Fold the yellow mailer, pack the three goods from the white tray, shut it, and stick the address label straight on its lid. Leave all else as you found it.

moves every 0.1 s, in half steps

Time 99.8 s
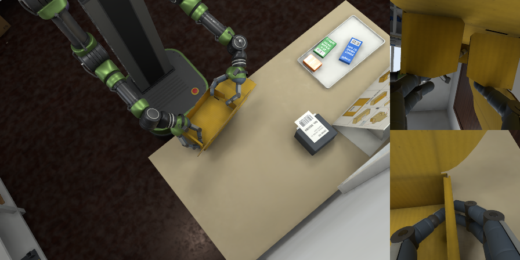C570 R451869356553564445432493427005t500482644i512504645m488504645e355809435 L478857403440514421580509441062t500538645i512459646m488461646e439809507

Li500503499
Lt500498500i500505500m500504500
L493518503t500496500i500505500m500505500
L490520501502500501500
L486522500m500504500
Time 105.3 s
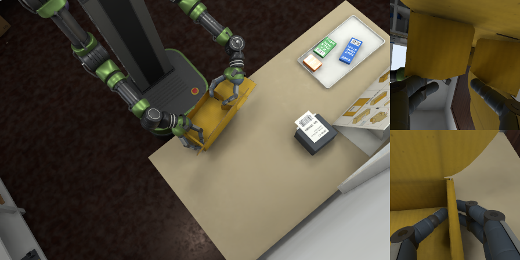C570 R453869355555560442434489426007t500482644i512506646m488505646e356808434 L476858403441514421580513442047t500533645i512469646m488468646e439809507

R503508492503500502500
Rt500502500
Rt500504499i500498499 L500506500
hold
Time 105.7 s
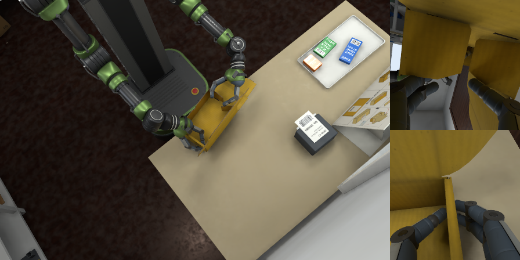C570 R454870354552564444434490426006t500481645i512505646m488504646e357809433 L477858401440514421580514442046t500530645i512466646m488468646e439810508

L498504506
R497504501 L499490502i500501500m500499500
L498472499t500505500i500499500m500498500
L494462494500502493500t500505500i500498500m500497500
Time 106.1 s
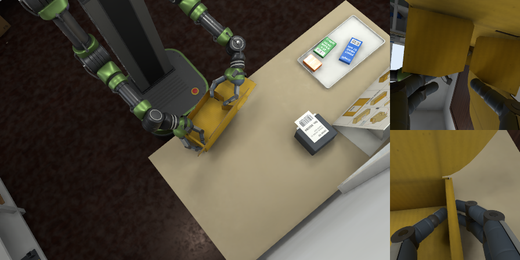C570 R454869354553563444434490426006t500482645i512506646m488505646e356809433 L477856402441514421580514442050t500533645i512467646m488467646e438809509

Rt500503499 L491466489501504484500
L485484478503510466500
L482502466504514450500
L479512455507518435500
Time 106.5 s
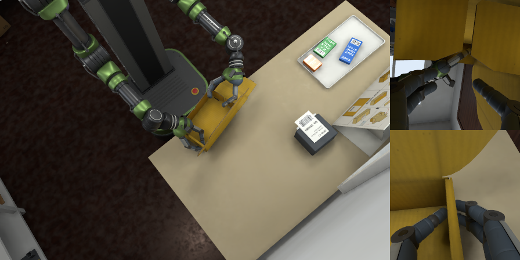C570 R454869354553563443434489426006t500482645i512506646m488505646e356808434 L475852398440526424579501438054t500536645i512465646m488465646e437809509

L476518449509522429500
L475518447509524425500
L475518447509524422500
L474520449507524421500
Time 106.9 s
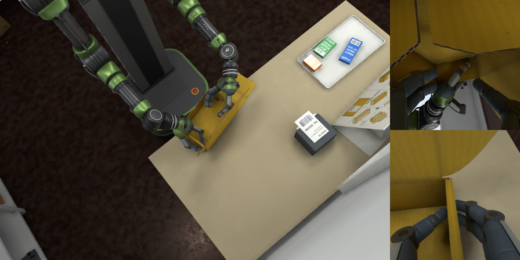C570 R454869354553563443434490426006t500482645i512506646m488505646e356808434 L471857389449557435562471427054t500536645i512465646m488465646e439809506

Ri500499500 L473520446506524422500
L472520448505524424500
L472520448505524424500
L473520451505524424500
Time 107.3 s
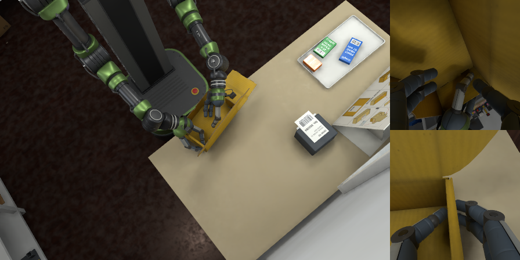C570 R454869354553563443434490426007t500482645i512506647m488505646e356808434 L467861379474578443530451418054t500536645i512465646m488465646e439809502

L473518451505524424500
L474518456503522430500
L477516463502520439500
L485510476500514460500
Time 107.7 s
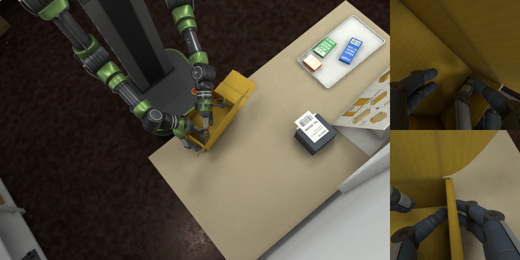C570 R454869353553563443434490426007t500482645i512506647m488505646e356808434 L463865371503585447495447415054t500536645i512465646m488465646e439808497

Ri500498499
L497500498
L498498499500500500500
hold
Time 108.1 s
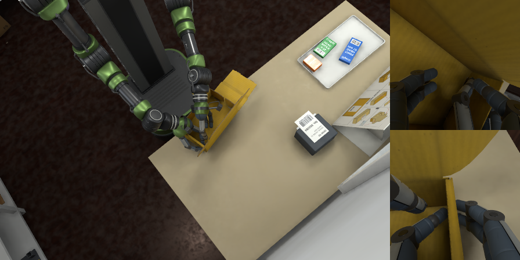C570 R454869353553563443434490426007t500482645i512506647m488505646e356808434 L462865369509584447487448415054t500536645i512465646m488465646e438808495

L499500502
Lt500502500i500498500m500498500
L506494516499494516500
L513488530496486538500
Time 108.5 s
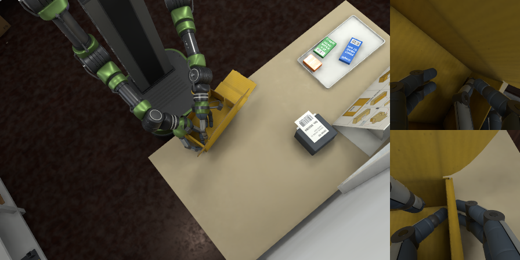C570 R454869353553563444434490426007t500482645i512506647m488505646e356808434 L463865371505585447492447415057t500538645i512464646m488464646e438808496

L520482547495480559500
L525480553494478570500
L527478554494476575500
L530478553493476577500
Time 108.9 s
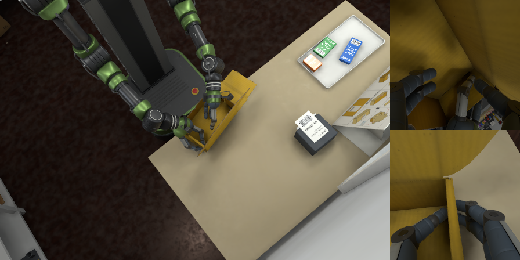C570 R454869354553563443434490426007t500482645i512506647m488505646e356808434 L466862379480580443523447418058t500538645i512464646m488463646e438809502

L528478552493476577500
L528478552494476578500
L528480552494478578500
L529480555493478577500
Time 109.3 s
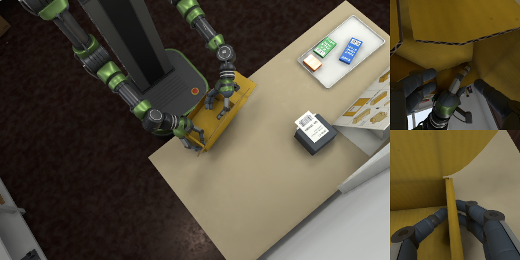C570 R454869354553563443434490426007t500482645i512506647m488505646e356808434 L472857389452558434560467427058t500538645i512464646m488463646e438809506

L527484556491478575500
L527484556491478575500
L527486554490478573500
L523488549491480568500
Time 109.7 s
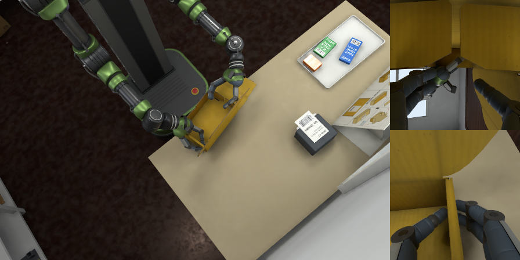C570 R454869354553563443434490426007t500482645i512506647m488505646e356808434 L477853399441527424579497438058t500538645i512464646m488463646e437809509

L516500537493486551500
L509512523496492531500
L502514511498496513500
hold
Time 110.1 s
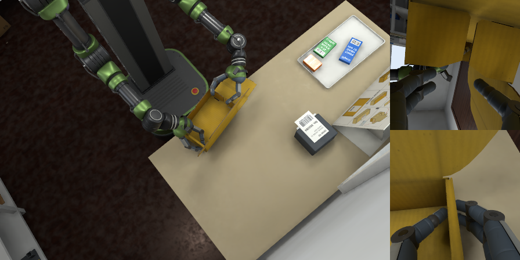C570 R454869354553563444434490426007t500482645i512506647m488505646e356808433 L479854403442514420581511443058t500538645i512464646m488463646e437809509

L499502502
hold
hold
L499510502t500499500m500501500
L498520503500498500500
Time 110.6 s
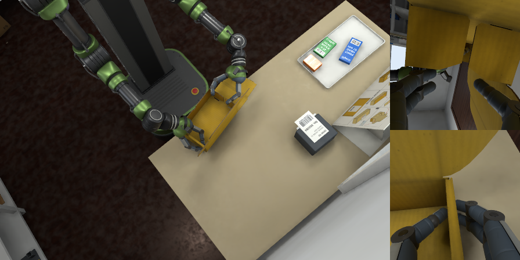C570 R454869354553563443434490426007t500482645i512506647m488505646e356808433 L479856403442514420581511443057t500538645i512464646m488463646e437809509

L498526503
L499524502
L499520502i500501500
Lt500501501
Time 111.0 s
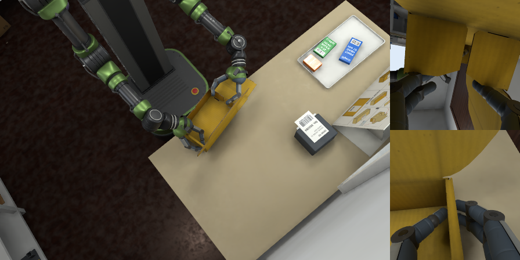C570 R454869354553563443434489426007t500482645i512506647m488505646e357808433 L479857403442513419582511443056t500535645i512462646m488464646e438809508

L493518503t500502501
L490518501t500503501
L487518501i500503501
L487518501t500503500
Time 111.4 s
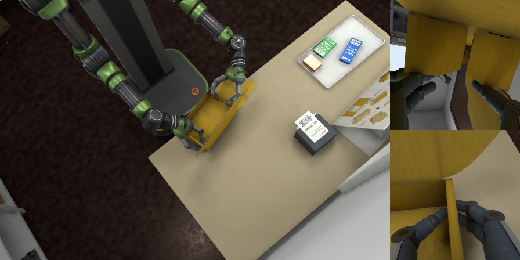C570 R454869354553563443434489426007t500482645i512506647m488505646e357808433 L478857403442513419582512444056t500536646i512463647m488464646e438809508

Lt500504500
Li500502500
Li500502500
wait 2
Lt500506501i500498500m500497501
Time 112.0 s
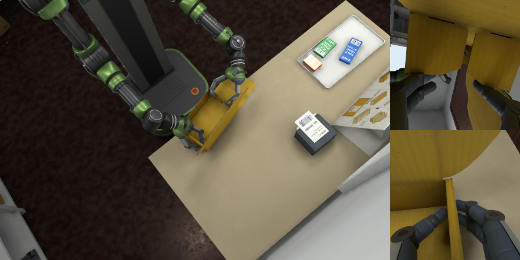C570 R454869354553563443434489426007t500482645i512506647m488505646e357808433 L478857403442513419582512444056t500537645i512464647m488464646e438809508

L491518503t500507500m500497500
Lt500507500i500497499
L489518505t500507500i500497500m500499500
Li500495500
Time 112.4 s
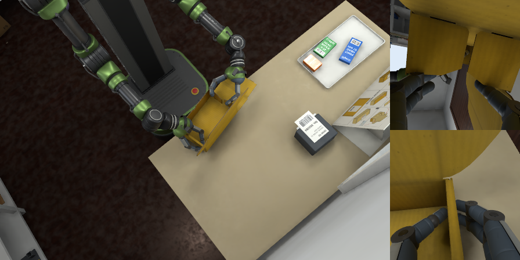C570 R454869354553563443434489426007t500482644i512506647m488505646e357808433 L478857403442513419582512443060t500540646i512464646m488461647e438809509

Lt500506500
L493520503i500495500
hold
hold
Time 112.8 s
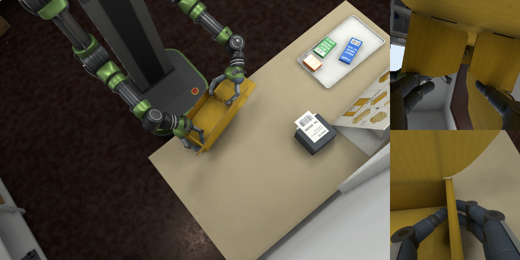C570 R454869354553563443434489426007t500482644i512506647m488505646e357808433 L477857403442513419582512444064t500541646i512458646m488461647e437809509

hold
Lt500501500m500501500
Lt500494499i500505500m500505499
Lt500488498i500510499m500509499
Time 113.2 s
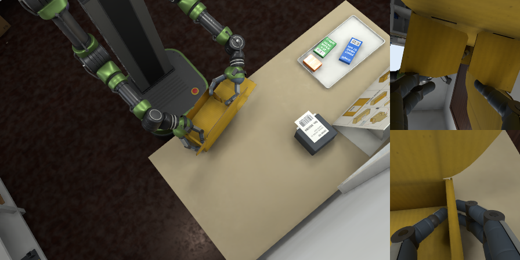C570 R454869354553563443434489426007t500482644i512506647m488505646e357808433 L477857403442514419582512444060t500537645i512458646m488463646e437809509

Lt500484497i500515499m500513498
Lt500490498i500512499m500507499
L493518503t500498500i500506500m500501500
Lt500505501i500502500m500496501
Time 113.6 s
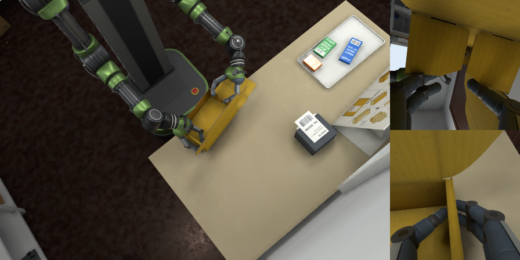C570 R453869354554562443434489426006t500482644i512506647m488505646e356808434 L478858403442513419582513444042t500527643i512466646m488471645e438809509

Lt500507502i500500501m500494501
Lt500507502i500499501m500495501
Lt500507502m500496501
Lt500507501i500499500m500497500
